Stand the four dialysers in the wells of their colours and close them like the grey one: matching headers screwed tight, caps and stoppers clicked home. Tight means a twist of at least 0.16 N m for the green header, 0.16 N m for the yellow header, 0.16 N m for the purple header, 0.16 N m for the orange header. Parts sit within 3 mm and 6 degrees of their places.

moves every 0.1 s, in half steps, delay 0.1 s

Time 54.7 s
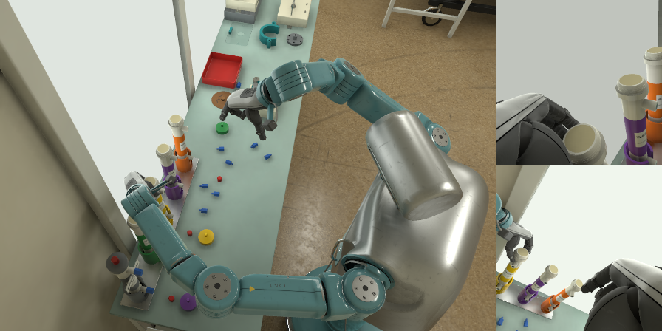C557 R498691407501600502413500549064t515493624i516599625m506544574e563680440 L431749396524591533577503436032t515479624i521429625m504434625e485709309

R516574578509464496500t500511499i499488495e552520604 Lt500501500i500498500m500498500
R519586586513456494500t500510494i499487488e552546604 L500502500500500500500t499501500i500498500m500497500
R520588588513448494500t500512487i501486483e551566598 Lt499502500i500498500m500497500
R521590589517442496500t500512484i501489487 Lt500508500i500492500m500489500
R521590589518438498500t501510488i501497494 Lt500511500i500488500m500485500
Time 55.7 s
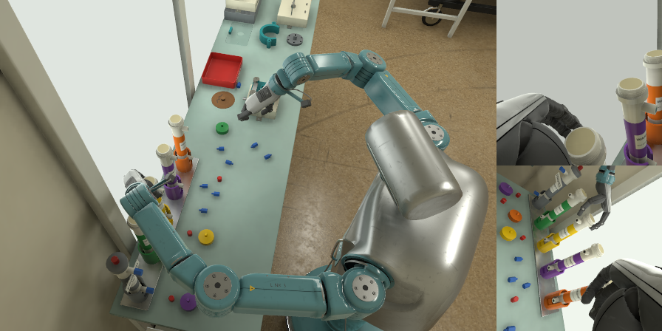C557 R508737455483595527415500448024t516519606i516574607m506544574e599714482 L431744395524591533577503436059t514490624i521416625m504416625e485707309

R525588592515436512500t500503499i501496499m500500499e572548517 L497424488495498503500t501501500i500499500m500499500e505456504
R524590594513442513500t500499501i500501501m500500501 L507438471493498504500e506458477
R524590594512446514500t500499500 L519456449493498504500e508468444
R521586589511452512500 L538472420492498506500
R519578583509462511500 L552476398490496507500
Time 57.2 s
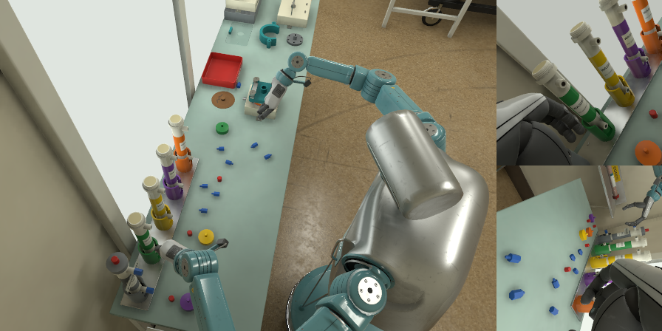C557 R516772491453586518464500407023t516521606i517573608m506544575e611731483 L456763344502600504583501445061t515491624i521415625m504415625e503708260

L504600495493498504500
L502574499
L500540500498500501500
hold
hold
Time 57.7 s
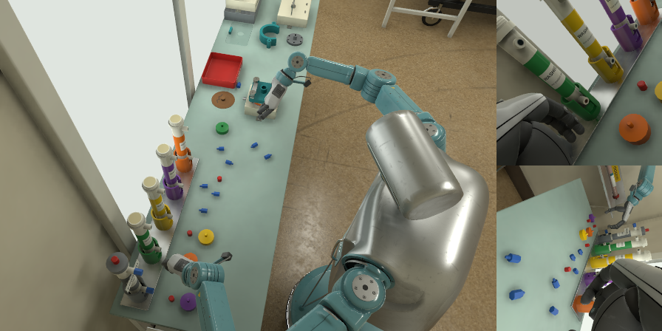C557 R516772491453586518464500407023t516521606i517573608m506544575e610731483 L457784343500600500584500446061t515491624i521415625m504415625e500714263

hold
hold
L500500500
B502496501
B506489503
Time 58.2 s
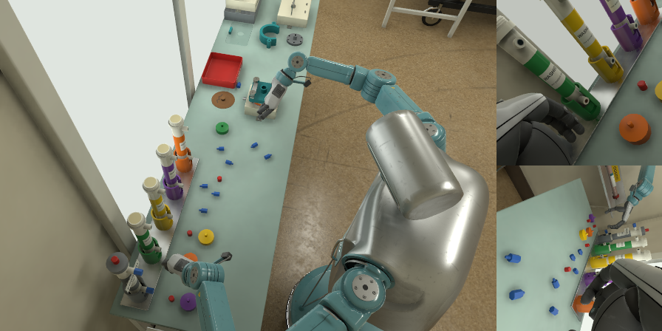C557 R516772491453586518464500407023t516521606i517573608m506544575e610731484 L457784343500600500584500446061t515491624i521415625m504415625e500714264

B510480506
B515472509
B520464512
B524457514
B527451516
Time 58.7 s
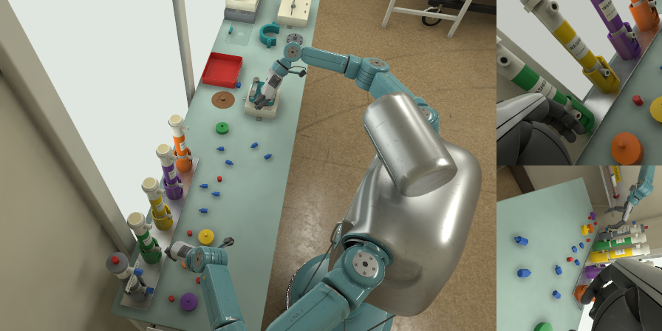C557 R512772507452586516468500405023t516521606i517573608m506544575e606731503 L458784357500600500586500449061t515491624i521415625m504415625e505714279

B529447518
B530444518
B531443518
B532443519
B531445518
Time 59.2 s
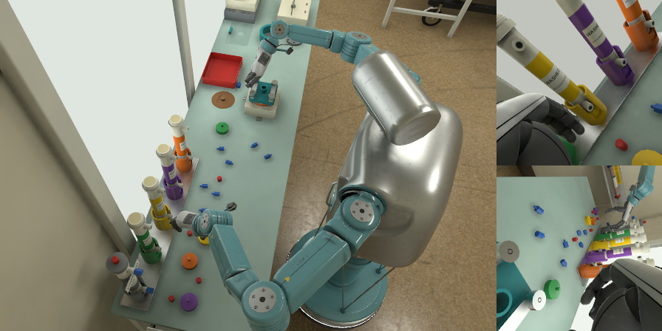C557 R504772533452586513474500403023t516521606i517573608m506544575e599731531 L460783379500600500589500455061t515491624i521415625m504415625e510714301

B528448517
B525453516
B523459514
B519466511
B514473508
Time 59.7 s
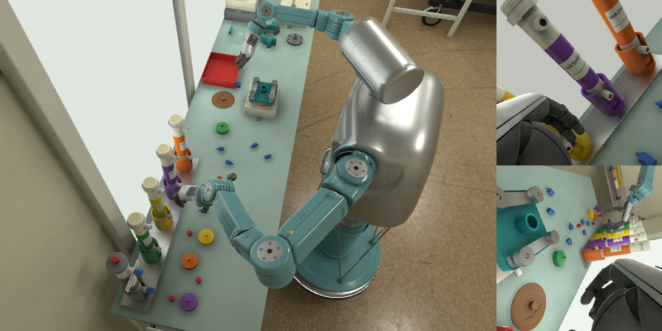C557 R493772558451587510480500402023t516521606i517573608m506544575e587731566 L459784402500600500592500461061t515491624i521415625m504415625e516714330

B509482506
B505491503
hold
hold
hold
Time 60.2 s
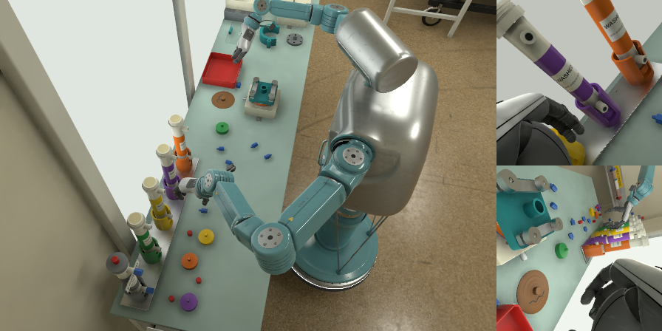C557 R491772562451587509482500402023t516521606i517573608m506544575e585731571 L459784406500600500592500462061t515491624i521415625m504415625e516714335

hold
hold
hold
R500504500 L499500496500498500500
R501520502 L498502472500484500500
R501542502 L494506444500466500500
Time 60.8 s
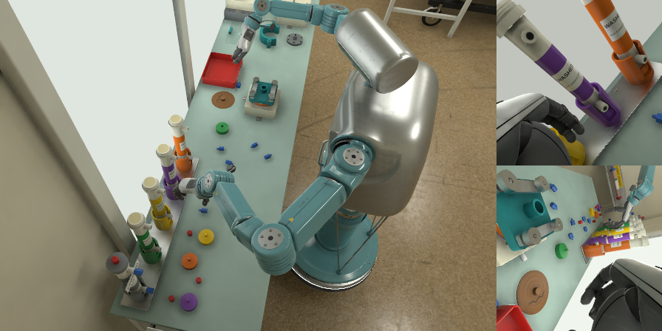C557 R491773562451586509481500402023t516521606i517573608m506544575e586732571 L459784405500600500593500464061t515491624i521415625m504415625e517714334

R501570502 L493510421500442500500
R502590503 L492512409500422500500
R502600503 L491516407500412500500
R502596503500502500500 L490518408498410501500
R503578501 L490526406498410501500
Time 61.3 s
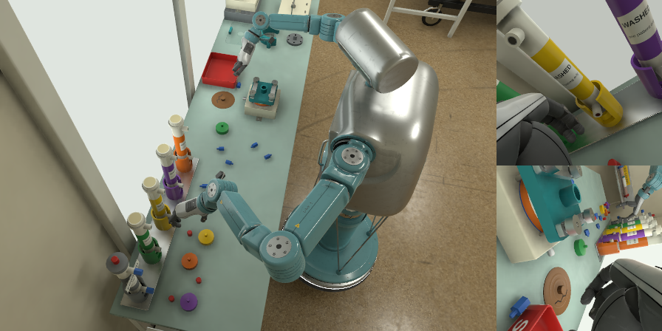C557 R492792563451587509481500402023t516521606i517573608m506544575e585740568 L458786385500600501598500519061t515491624i521415625m504415625e521716331

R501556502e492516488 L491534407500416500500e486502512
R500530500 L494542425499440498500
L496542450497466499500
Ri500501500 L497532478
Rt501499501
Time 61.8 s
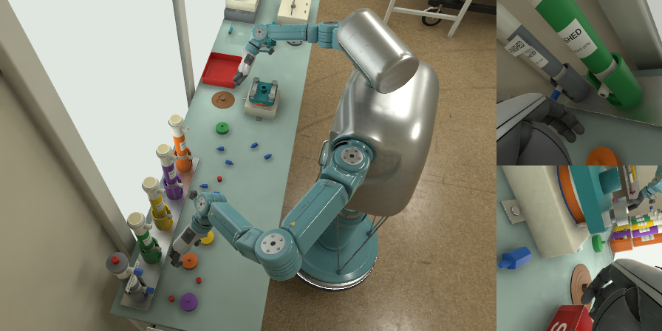C557 R492803563450586510480500402022t516521605i517573607m506544575e583744565 L456797363500600500567500574061t515491624i521415625m504415625e518718333

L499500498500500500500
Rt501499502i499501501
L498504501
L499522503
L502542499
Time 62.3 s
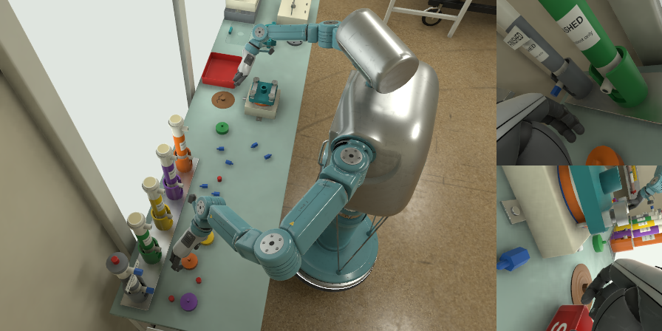C557 R492803563451586510480500402022t516521606i517573607m506544575e583744565 L456797362500600500567500574061t515491624i521415625m504415625e518718333

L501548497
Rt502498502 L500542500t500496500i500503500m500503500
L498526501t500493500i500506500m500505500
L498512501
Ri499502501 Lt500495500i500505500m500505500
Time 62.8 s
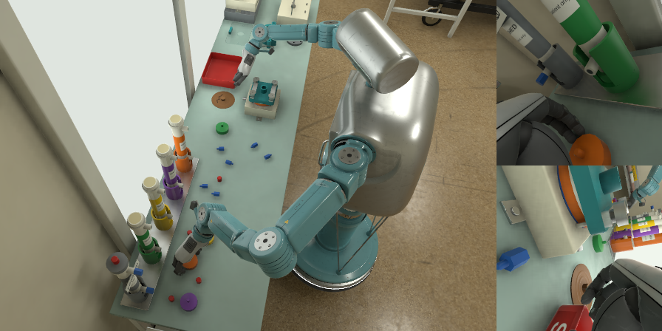C557 R492803563451586510480500402023t516521606i517573607m506544575e583744565 L456807362500600500567500574056t515488624i521418625m504417625e516721336

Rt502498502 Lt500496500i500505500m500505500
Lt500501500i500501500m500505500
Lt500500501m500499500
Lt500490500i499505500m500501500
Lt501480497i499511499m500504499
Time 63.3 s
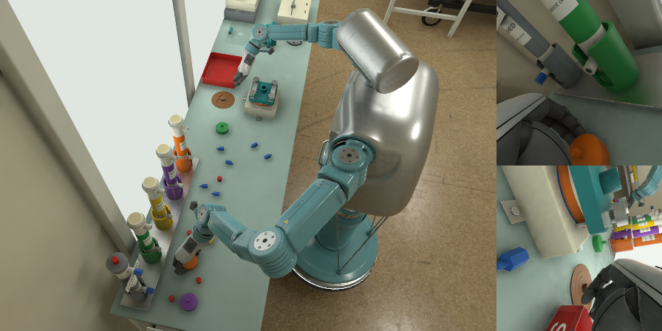C557 R492803563450586510481500402023t516520606i516573607m506544575e583744565 L456808362500600500567500574049t515486624i521422625m504422625e516721336

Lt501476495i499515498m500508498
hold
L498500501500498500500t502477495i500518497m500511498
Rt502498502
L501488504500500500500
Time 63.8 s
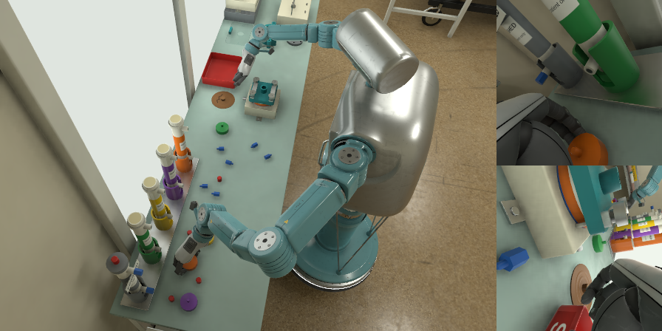C557 R492803563450586510481500402023t516520606i516573607m506544575e583744565 L456808362500600500567500575044t515482624i522424626m504423625e516721336

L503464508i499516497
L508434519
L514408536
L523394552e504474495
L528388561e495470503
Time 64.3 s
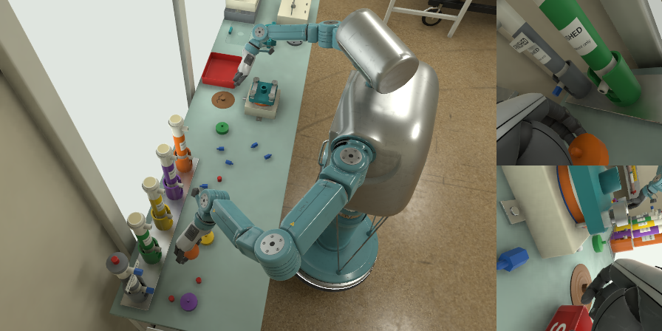C557 R492803563450586510481500402023t516520606i516574608m506544575e583744565 L459791368499600500567500574044t516483624i521424626m504423625e518718333

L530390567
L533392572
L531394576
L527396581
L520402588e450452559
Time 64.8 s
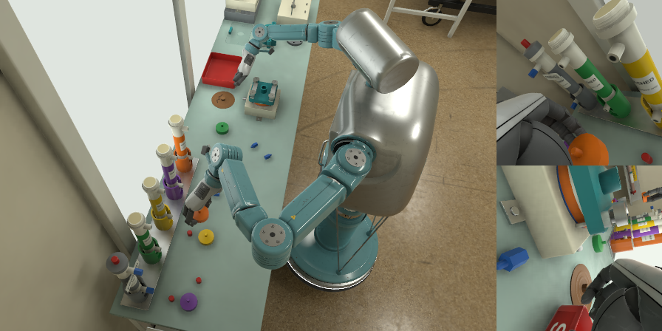C557 R492803563450586510481500402023t516520606i516574608m506544575e583744565 L467762386499600500567500574044t516483624i521424626m504423625e514710337

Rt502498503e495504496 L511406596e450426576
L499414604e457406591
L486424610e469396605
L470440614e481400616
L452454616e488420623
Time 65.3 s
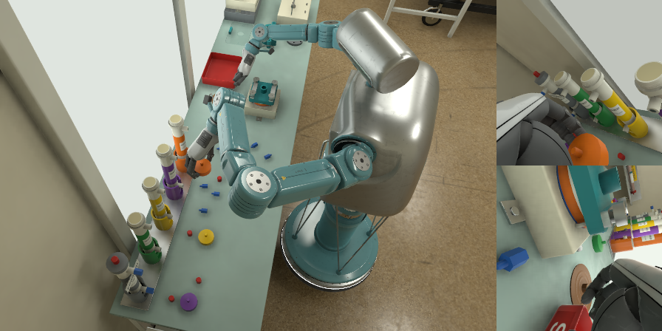C557 R492803563450586510480500402023t517521607i516574608m506544575e583744565 L468738413500600500567500574044t516483624i521424626m504423625e503690359

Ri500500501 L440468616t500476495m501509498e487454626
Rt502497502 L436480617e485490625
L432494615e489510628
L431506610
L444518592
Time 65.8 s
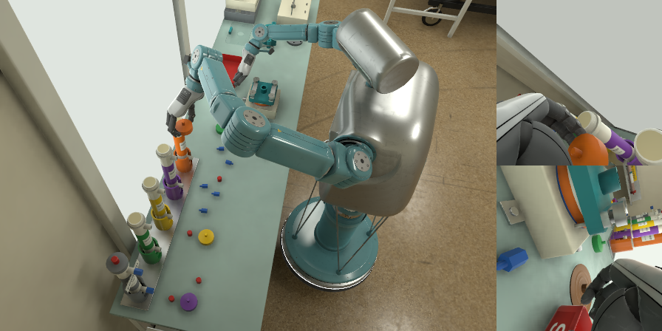C557 R492803563450586510481500402023t517520607i516573608m506544575e583744565 L452732444501600500567500575044t514483624i521424626m504423626e499679393

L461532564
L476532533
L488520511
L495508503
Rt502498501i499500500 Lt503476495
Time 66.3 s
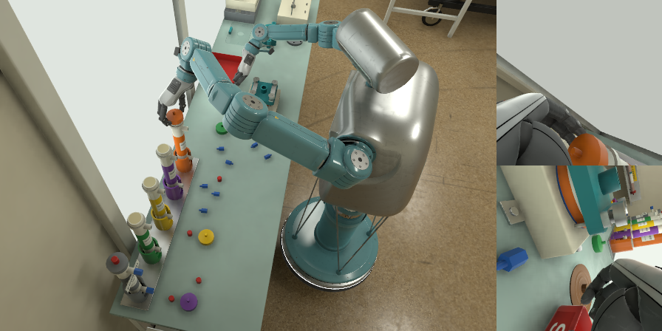C557 R492803563450586510481500402023t517520607i516573608m506544575e583744565 L444737455500600500567500574044t514483624i521424626m504423626e499687412

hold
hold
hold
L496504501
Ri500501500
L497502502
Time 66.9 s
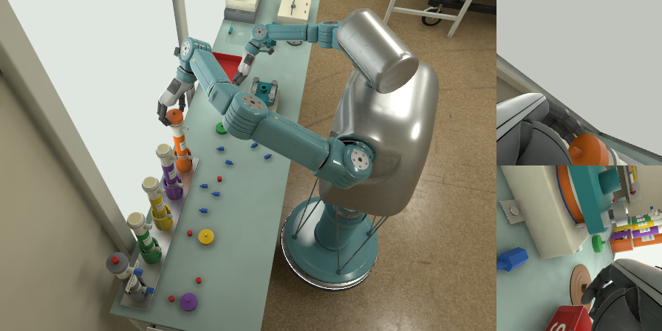C557 R492803563450586510481500402024t517520606i516573608m506544575e583744565 L444737455500600500567500574044t515483624i521424626m504423626e499687412

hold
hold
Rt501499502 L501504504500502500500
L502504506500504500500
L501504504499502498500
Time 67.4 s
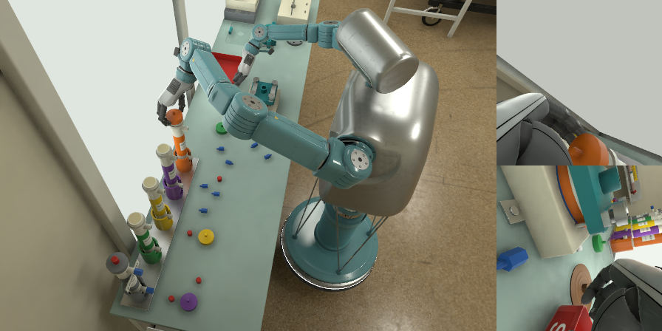C557 R492803563451586510480500402024t517520606i517574607m506544575e583744565 L444737456500600500567500574044t515483624i521424626m504423626e499687412

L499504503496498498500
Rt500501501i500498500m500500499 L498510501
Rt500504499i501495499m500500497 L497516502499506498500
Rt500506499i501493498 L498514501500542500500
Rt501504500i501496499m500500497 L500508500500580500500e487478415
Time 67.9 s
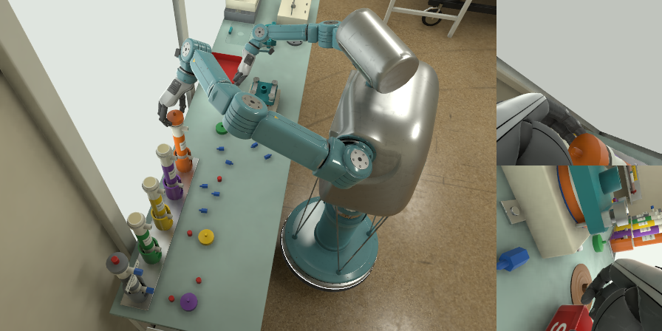C557 R492803563451586510480500402022t516521606i517572607m506544574e583744565 L444739456501600499569500573044t515483624i521424626m504423626e499688412

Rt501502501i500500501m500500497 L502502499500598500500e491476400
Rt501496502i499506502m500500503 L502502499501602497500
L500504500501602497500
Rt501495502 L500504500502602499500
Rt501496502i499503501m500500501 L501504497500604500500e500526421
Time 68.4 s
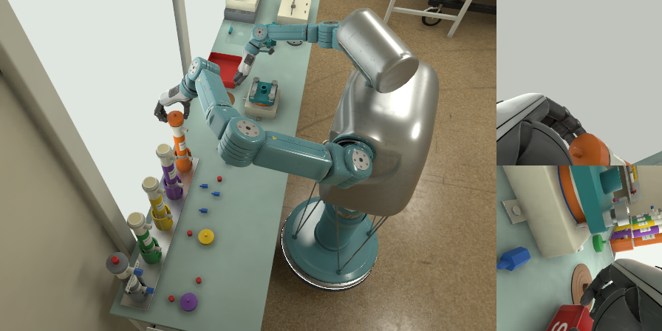C557 R492803563451586510480500402020t516522605i517571607m506543573e583744565 L445740456500600498600500495044t516483625i521424626m504423625e496686387

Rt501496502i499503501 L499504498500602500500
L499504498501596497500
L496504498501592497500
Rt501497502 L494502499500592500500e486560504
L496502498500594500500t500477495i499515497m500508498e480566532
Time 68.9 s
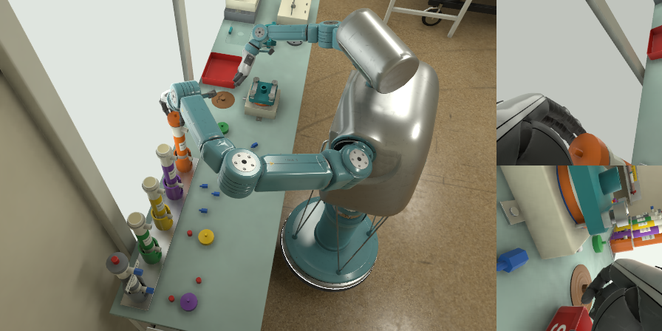C557 R492803563451586510481500402023t516521606i516574607m506544574e583744565 L445740455498600499550500413044t516483625i521424626m504423626e495699374

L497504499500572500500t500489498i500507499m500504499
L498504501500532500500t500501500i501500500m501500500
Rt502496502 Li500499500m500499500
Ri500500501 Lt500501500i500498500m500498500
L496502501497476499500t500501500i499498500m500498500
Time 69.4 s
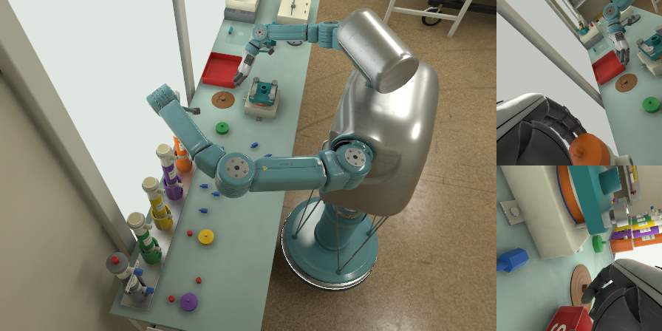C557 R492803563451586510481500402023t516521606i516574607m506544574e583744565 L445740455498600501512501401048t516485625i522422626m504422626e493705379

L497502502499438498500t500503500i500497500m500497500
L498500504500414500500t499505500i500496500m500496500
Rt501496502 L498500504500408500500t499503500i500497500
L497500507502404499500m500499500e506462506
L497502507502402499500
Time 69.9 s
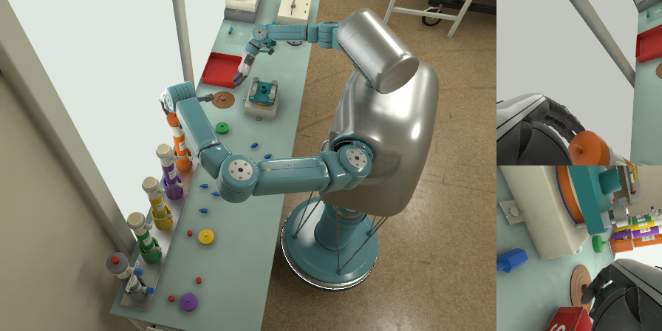C557 R492803563450586510481500402023t516520606i517574608m506544574e583744565 L445740455499600499569500428056t516489625i521418626m504417626e495697375

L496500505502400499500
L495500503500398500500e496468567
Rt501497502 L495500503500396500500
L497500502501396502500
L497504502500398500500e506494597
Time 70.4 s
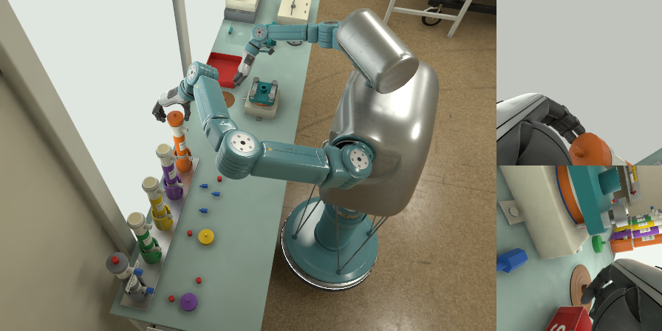C557 R492803563450586510481500402023t516520606i517574608m506544574e583744565 L444740456500600499599500513056t516489625i521417626m504418626e495691393

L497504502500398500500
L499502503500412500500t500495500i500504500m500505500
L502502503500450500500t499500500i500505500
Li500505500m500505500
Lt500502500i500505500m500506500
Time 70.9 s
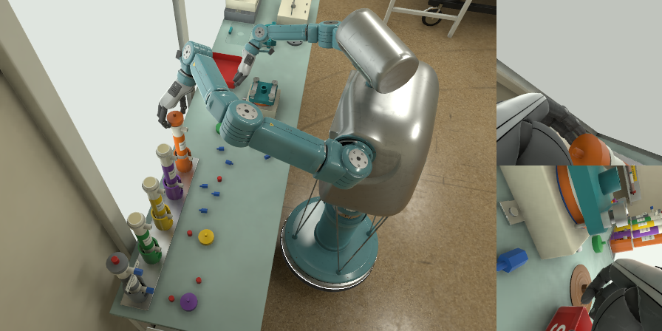C557 R492803563451586510481500402023t516520606i517574608m506544574e583744565 L444740456500600500568500573051t515487625i521420626m504421626e497693410

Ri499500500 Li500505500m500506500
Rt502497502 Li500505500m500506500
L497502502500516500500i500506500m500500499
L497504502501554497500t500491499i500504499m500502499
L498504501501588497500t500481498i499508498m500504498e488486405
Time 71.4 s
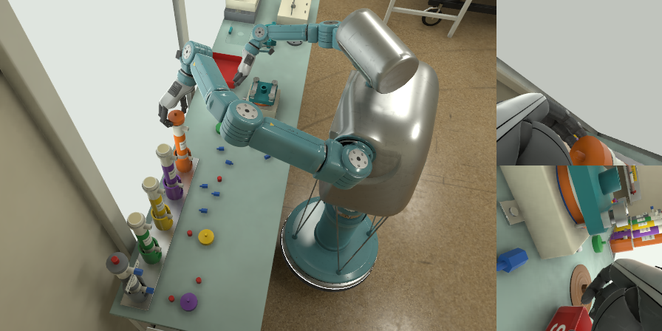C557 R492803563450586510481500402023t517521606i516574608m506544574e583744565 L444740456500600500574500567048t516490625i521427626m504427625e496692405

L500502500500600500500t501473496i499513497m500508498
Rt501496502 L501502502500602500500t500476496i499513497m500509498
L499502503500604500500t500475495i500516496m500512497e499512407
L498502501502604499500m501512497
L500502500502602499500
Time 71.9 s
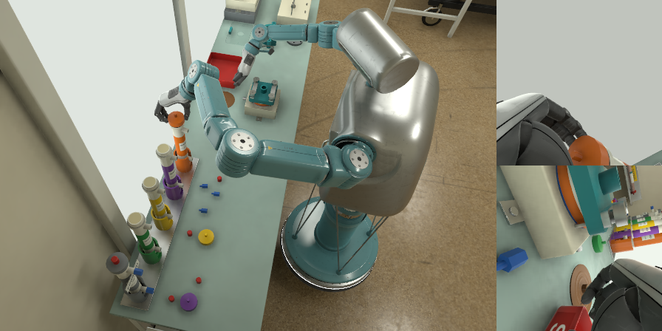C557 R492803563450586510481500402023t517520606i516574608m506544574e583744565 L445740456500600499598500480044t516486624i521428625m503427625e495693380

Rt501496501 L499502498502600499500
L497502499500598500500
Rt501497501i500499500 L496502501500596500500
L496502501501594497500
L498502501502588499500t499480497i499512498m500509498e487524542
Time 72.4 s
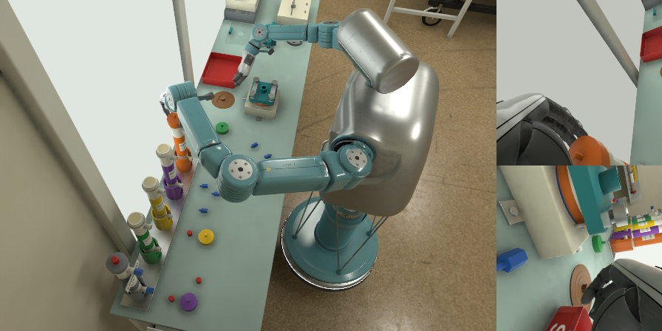C557 R492803563451586510481500402023t517520606i516573608m506544574e583744565 L445740455500600500544500410044t516486624i522428625m504427625e493703376

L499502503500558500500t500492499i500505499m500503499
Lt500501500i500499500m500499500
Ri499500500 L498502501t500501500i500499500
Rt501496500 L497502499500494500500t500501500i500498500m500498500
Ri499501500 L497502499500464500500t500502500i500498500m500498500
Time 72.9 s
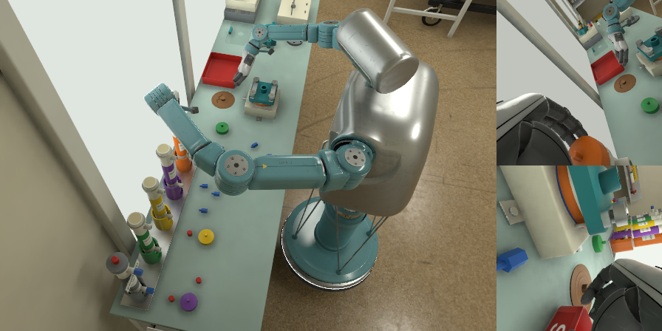C557 R492803563451586510480500402023t517520606i517573607m506544574e583744565 L445740456500600500511500401047t516488624i522426625m504425625e493705381

L498502501498428501500t500504500i500494500m500494500
Rt502495501 L499500503500410500500t499504500i500492500m500493500e513462465
Rt503495501 L498500504500408500500t499500500i499494500
L498502504500406500500t499497500m500498500
R501510504t504494501 L499502506502400499500
